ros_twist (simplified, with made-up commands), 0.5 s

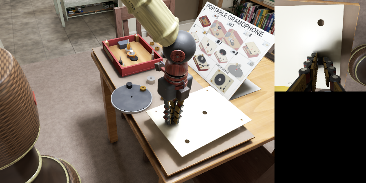R 613 -344 99, 6 5 -100, -99 -12 -6, 13. Base. Camera 294 -766 658, 32 69 -65, 91 -42 0

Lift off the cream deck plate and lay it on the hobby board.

twist: {linear: {x: -0.005, y: -0.032, z: -0.066}, angular: {x: 0.02, y: 0.00, z: -0.20}}
gripper: {position: 0.000}
cmd_vel: {linear: {x: 0.000, y: 0.000}, angular: {z: 0.000}}
